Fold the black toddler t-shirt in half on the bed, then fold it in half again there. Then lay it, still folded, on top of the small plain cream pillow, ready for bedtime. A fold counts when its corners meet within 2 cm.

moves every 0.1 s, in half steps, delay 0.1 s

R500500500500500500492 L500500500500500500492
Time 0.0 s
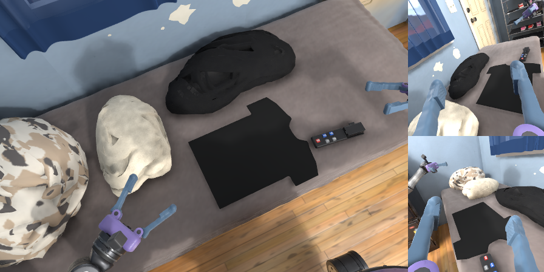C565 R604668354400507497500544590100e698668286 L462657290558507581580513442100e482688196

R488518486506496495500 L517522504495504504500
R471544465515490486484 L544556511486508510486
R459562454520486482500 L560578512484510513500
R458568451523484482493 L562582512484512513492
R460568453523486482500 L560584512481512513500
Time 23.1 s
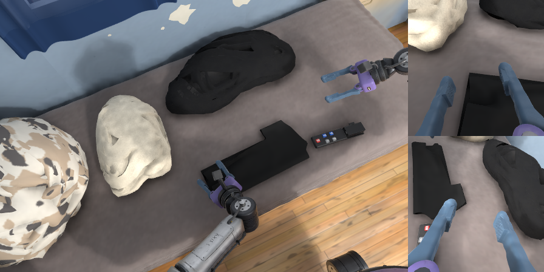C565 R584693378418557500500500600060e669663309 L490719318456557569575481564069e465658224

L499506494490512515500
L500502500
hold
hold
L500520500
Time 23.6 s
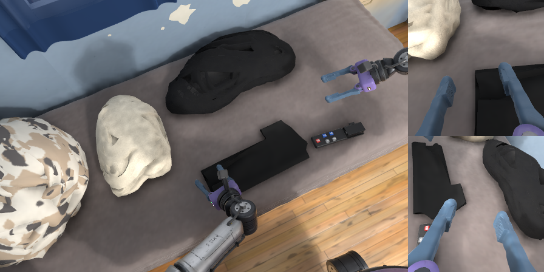C565 R584693378418557500500500600060e669663309 L489720317455557569582496556069e464656225

L500540500
L501544498
L501536498
L502530501
L500528500
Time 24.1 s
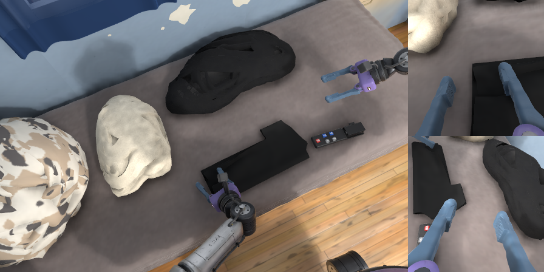C565 R584693378418557500500500600060e669663309 L489729317455557569582496557069e467660226

L500528497
L501524498500500500489
L507516505
L511516508500500497477
L519516511
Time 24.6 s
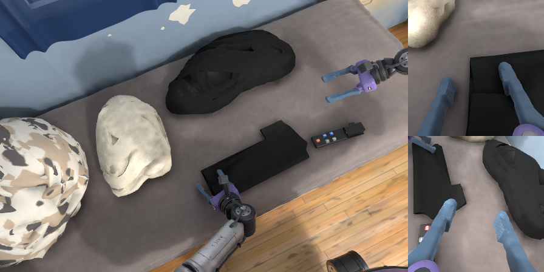C565 R584692378418557500500500600060e669663309 L489734317454556568582498557066e470663226

L518516513500502493486
L522516513
L520516514502504494490
L520514514502504494490
L518514513501504496490
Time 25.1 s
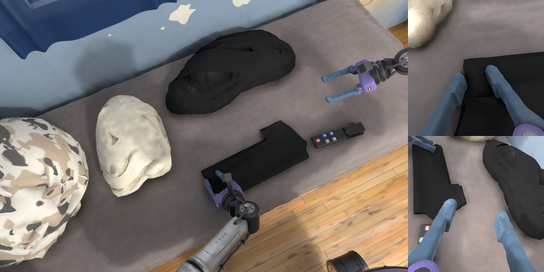C565 R584693378418557500500500600060e669663309 L492734319454556569582496558029e472664228

L518514510499504494490
L516514509499502494490
L514514508501502496500
L512512504500502497495
L514512505500502497495
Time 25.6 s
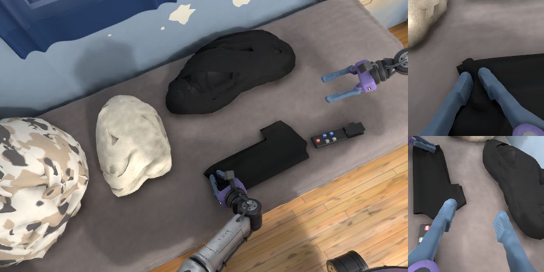C565 R584693378418557500500500600060e669663309 L494734321455556569582494557011e473665229

L510512502e506498509
L509512501
hold
hold
L507476500497506500500
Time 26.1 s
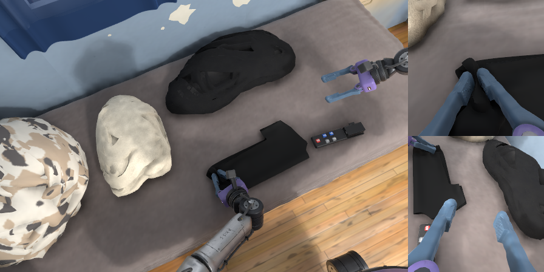C565 R584693378418557500500500600060e669663309 L496734322456556570582493557007e474664231

L509438501495508504500
L502412504495508507500
L503412502495508507500
L503414502497508505500
L507414505498510503500
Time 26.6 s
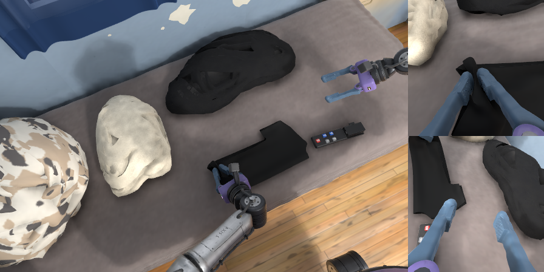C565 R584693378418557500500500600060e669663309 L497718322458557571586498552006e468656231

R500500500 L507412505499510502500
L507420505500510500500
L503450502
hold
hold
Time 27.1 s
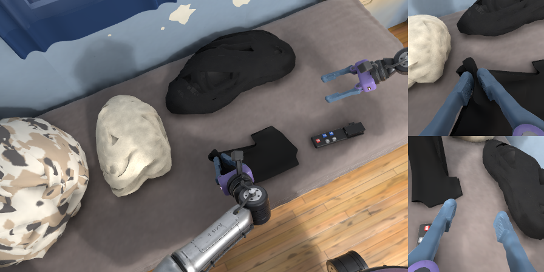C565 R584693378418557500500500600060e669663309 L499697323464557573590500544006e462645229

L502502501
hold
hold
hold
hold
L506502502500502500500
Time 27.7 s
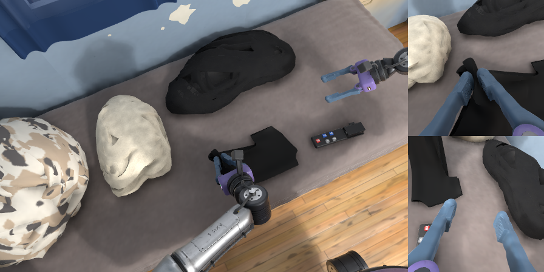C565 R584693378418557500500500600060e669663309 L499697323464557573589500545006e462645230

L541510519500506500500e524502532
L579518538500508500500
L597520546500510500500
L598524544500510500500
L595524542500510500500
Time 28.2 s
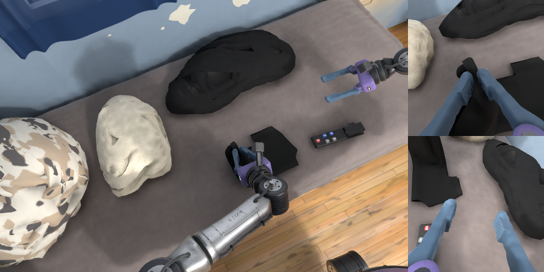C565 R583693378418557500500500600060e669663309 L516701331468557576592500539006e471648239

L593528541500510500500
L584532537500510500500
L572536533500510500500
L559546527500508500500
L551552521500508500500
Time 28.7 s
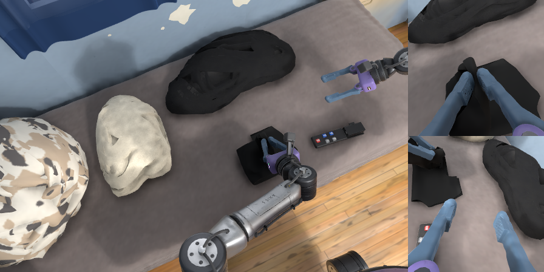C565 R584693378418557500500500600060e669663309 L540711343475557578595500531006e493656252

L542558517
L534560514500506500500
L532564513500506500500
L530560513501506498508
L523536509
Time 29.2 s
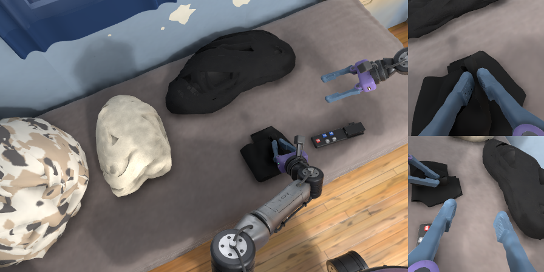C565 R584693378418557500500500600060e669663309 L549726347478557579596500526006e505663254

L515512506500502500518
L517502507
L520502509500500500504
L528502512
L536502515
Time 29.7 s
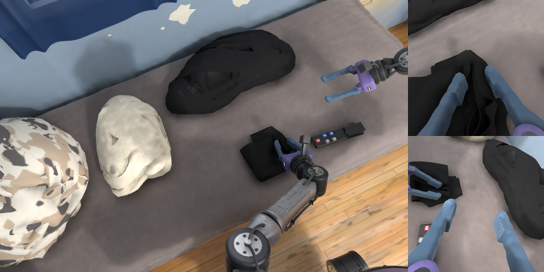C565 R584693378418557500500500600060e669663309 L555730349479557579597500525029e513665255

L543502518
L543496518500500500495
L531476507
L509454494498500499497e476478513
L478442480500498497500e435474509
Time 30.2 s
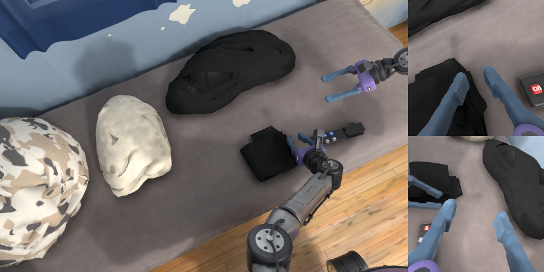C565 R584693378418557500500500600060e669663309 L564726353479557579597500525024e524665257

L450446467501496498517e415478499
L424466462502492497500
L407488459501488496516
L399500456501486496500
L397500455502486497517
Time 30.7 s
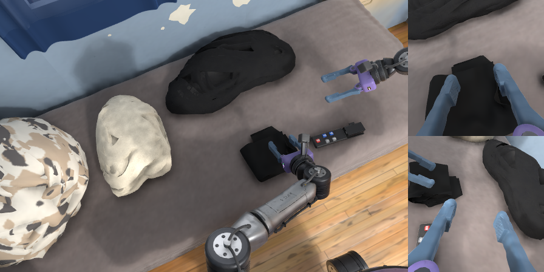C565 R584693378418557500500500600060e669663309 L547717343476558578595497532056e502660254

L397502455502484494500
L404502460502486494500
L439502475501492498500
hold
hold
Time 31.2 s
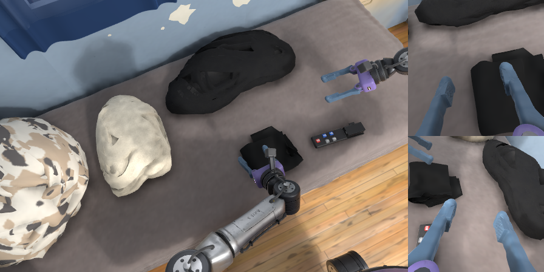C565 R584693378418557500500500600060e669663309 L525717333470557576591493541072e483660243

hold
L498524499
L500548500
L500552500
L500546500
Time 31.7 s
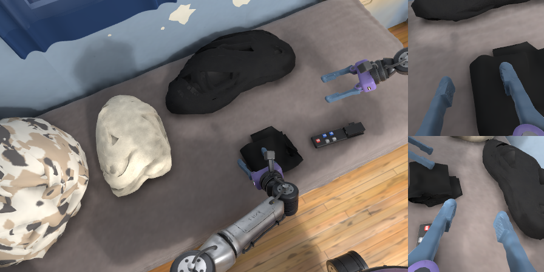C565 R584693378418557500500500600060e669663309 L525724333470557576591493541072e485662243

L500538500
L501534498e510508502
L500530500
L502528501500500500488
L506518502
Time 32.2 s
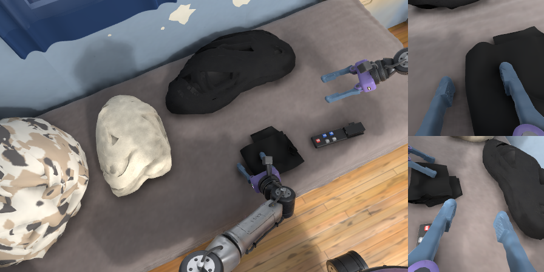C565 R584693378418557500500500600060e669663309 L525733334469557576591493541072e489666243

L510516502500500497475
L520516507499502494500
L519516508499502494486
L521516508
L519514508500502497490
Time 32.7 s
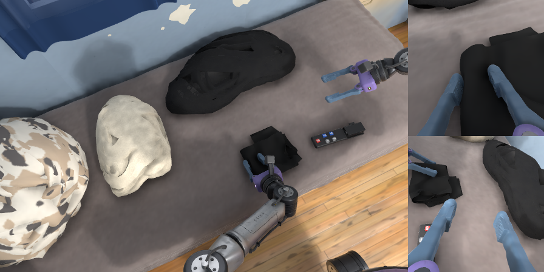C565 R584693378418557500500500600060e669663309 L527733334469557577590492542037e491667244

L520514507500502497490
L517514504500500497490
L518514505500502497490
L517514504497502498491
L519514504497502498492
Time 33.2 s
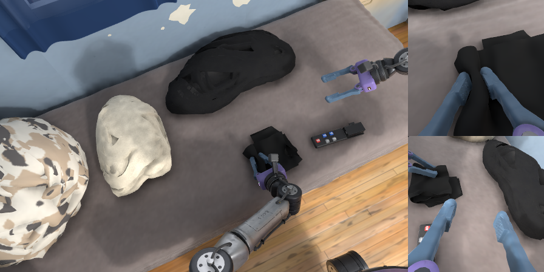C565 R584693378418557500500500600060e669663309 L531733336471556577590490541012e494668245

L518514503498500499495
L514512500
hold
L508514499497502498500
hold
hold
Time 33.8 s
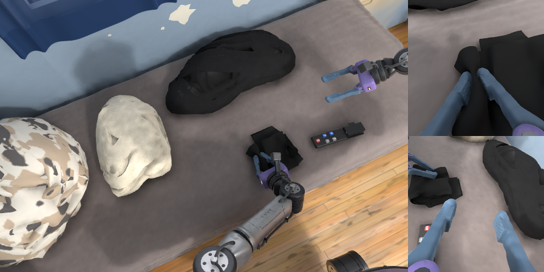C565 R584693378418557500500500600060e669663309 L533733337470556577590490542007e496668246

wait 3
L496472499496502502500
L482430502494502508500
L468402507495500511500
L465400505496498509500
L459404506495498507500
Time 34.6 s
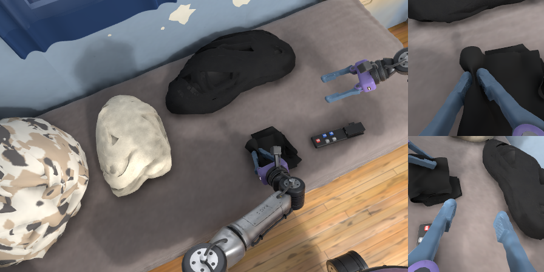C565 R584693378418557500500500600060e669663309 L529721338469557576591495541005e489662247

L455408508497496505490
L451410507e461444500
L447412507499494502500
L444412507499494502500
L445414508500494500500
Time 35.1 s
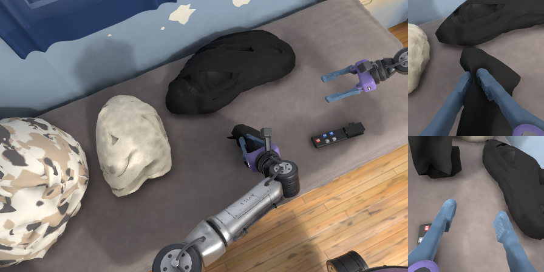C565 R584693378418557500500500600060e669663309 L517696339464558573590500544004e478647246

L444414507500494500500
L448420508500494500500
L468450504
hold
hold
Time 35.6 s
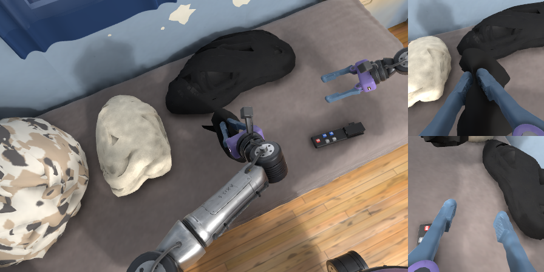C565 R584693378418557500500500600060e669663309 L504675341461558572588499548004e470636243

hold
hold
hold
hold
hold
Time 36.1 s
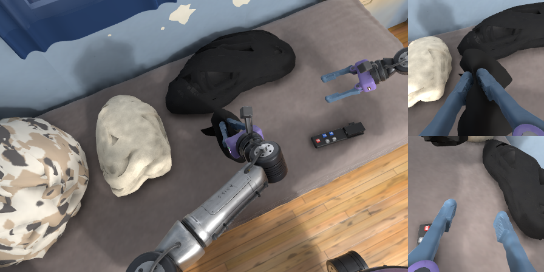C565 R584693378418557500500500600060e669663309 L503675341461558572588500548004e470637243

hold
hold
hold
hold
hold
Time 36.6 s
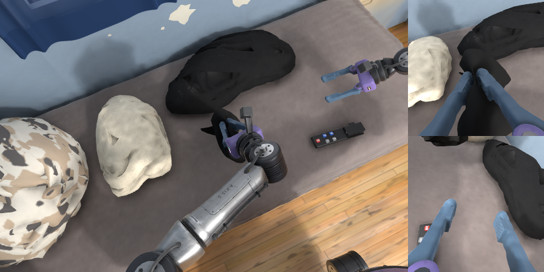C565 R584693378418557500500500600060e669663309 L503675341461558572588500548004e470637243

hold
hold
hold
hold
hold
